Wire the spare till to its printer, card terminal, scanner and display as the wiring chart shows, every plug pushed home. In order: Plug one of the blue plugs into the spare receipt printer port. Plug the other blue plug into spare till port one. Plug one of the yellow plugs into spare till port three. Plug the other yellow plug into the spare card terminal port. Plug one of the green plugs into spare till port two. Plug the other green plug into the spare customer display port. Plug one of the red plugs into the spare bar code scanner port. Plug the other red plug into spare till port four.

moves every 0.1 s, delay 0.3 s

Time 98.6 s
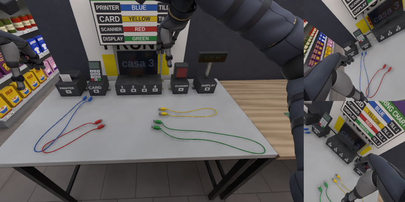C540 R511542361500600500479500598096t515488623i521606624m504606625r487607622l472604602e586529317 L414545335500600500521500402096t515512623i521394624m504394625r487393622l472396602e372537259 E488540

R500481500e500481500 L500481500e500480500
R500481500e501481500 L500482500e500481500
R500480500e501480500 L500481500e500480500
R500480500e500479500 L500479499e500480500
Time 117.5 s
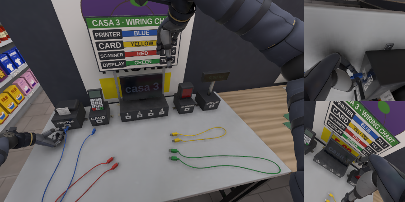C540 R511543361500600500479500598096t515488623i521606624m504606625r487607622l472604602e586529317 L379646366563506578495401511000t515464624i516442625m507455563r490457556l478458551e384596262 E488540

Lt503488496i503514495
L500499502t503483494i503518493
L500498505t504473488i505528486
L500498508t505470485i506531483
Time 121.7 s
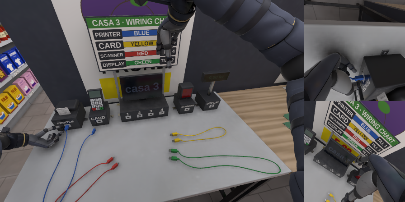C540 R511543361500600500479500598096t515488623i521606624m504606625r487607622l472604602e586529317 L373643363564508576499401511013t515473624i515433626m506457573r490459566l478461559e381593260 E488540

L508481495501512514500
L511484496501511514500
L512485496502511515500
L514486496503510515500
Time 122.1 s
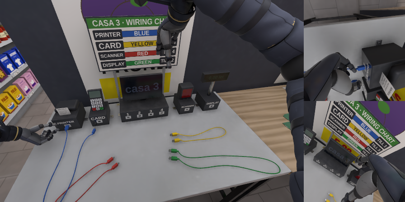C540 R511543361500600500479500598096t515488623i521606624m504606625r487607622l472604602e586529317 L375633360573521565520402509013t515473624i515433626m506457574r490460566l479461560e375587256 E488540

L516488496503510515500
L518490496504509515500
L520492496504508516500
L522494496504507517500
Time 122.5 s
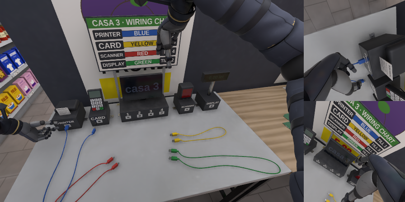C540 R511543361500600500479500598096t515488623i521606624m504606625r487607622l472604602e586529317 L381628358576536555542409501013t515473624i515433626m506457574r490460566l479461560e372583252 E488540

L523495497505505517500
L524498497505504517500
L524501497504503517500
L525502498504501517500
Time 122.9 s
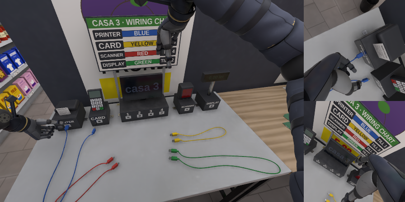C540 R511543361500600500479500598096t515488623i521606624m504606625r487607622l472604602e586529317 L390625356570552549563423489013t515473624i515433626m506457574r490460566l479461560e370581248 E488540

L526504499504500517500
L525506499504498518500
L523508499504497518500e509508515
L521510500503496517500e511509518
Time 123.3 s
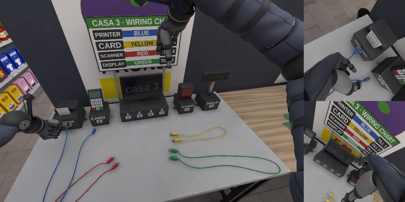C540 R511543361500600500479500598096t515488623i521606624m504606625r487607622l472604602e586529317 L400626355556565551581444482013t515473624i515433626m506457574r490460566l479461560e370582249 E488540

L520510501503495517500
L518512502502494517500
L516513502501493517500
L513512502500494515500
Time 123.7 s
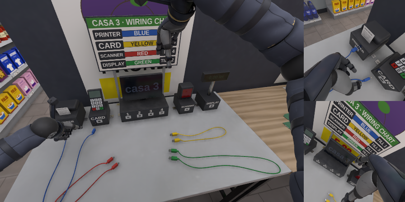C540 R511542361500600500479500598096t515488623i521606624m504606625r487607622l472604602e586529317 L409630355535575557594469484013t515473624i515433626m506457574r490460566l479461560e375586256 E488540

L509512502500495512500
L506513503500497508500
L504514503500498503500
L502509501
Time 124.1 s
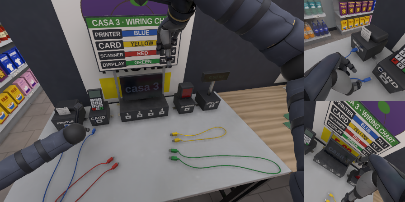C540 R511542361500600500479500598096t515488623i521606624m504606625r487607622l472604602e586529317 L415635356511579560599492493013t515473624i515433626m506457574r490460566l479461560e384592265 E488540

hold
L500500500
hold
L500501501
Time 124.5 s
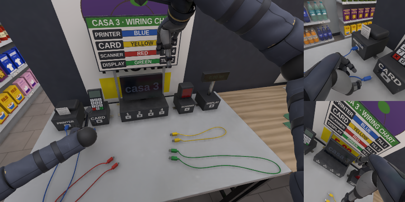C540 R511542361500600500479500598096t515488623i521606624m504606625r487607622l472604602e586529317 L416640357505580560600497495013t515473624i515433626m506457574r490460566l479461560e387595267 E488540

L499508505502502500500
L498515510503503500500e502502501
L498520514503502500500e506503504
L499522517502502500500
R501500500 L500520515501502499500
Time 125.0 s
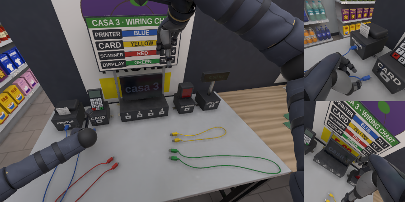C540 R511542361500600500479500598096t515488623i521606624m504606625r487607622l472604602e586529317 L416643359507578562600497493013t515473624i515433626m506457574r490460566l479461560e387595267 E488540

L500515512
L501510509
L501506505
L501503502
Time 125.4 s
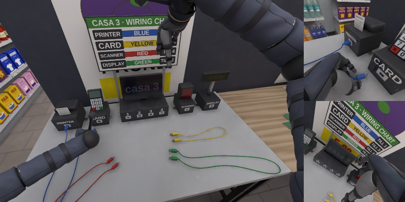C540 R511543361500600500479500598096t515488623i521606624m504606625r487607622l472604602e586529317 L416651365509577563599496490013t515473624i515433626m506457574r490460566l479461560e390598269 E488540

hold
Li500500499
L500502500500500500500
hold
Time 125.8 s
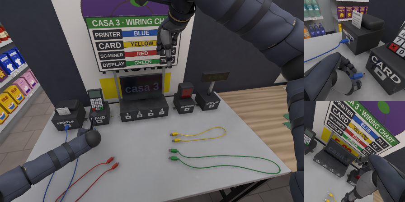C540 R511543361500600500479500598096t515488623i521606624m504606625r487607622l472604602e586529317 L416653368509577564599496491013t515473624i515433626m506457574r490460566l479461560e393599271 E488540

Lt500497500i500503500
Lt500496500
hold
Lt500496500i500503500
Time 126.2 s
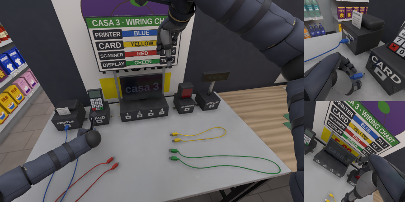C540 R511543361500600500479500598096t515488623i521606624m504606625r487607622l472604602e586529317 L416653367509577564599497491013t515473624i515434625m506457574r490460566l479461560e393599270 E488540

Li500503500
Lt500497500i500504500
Lt500497500i500504500
Lt499497500i500504500
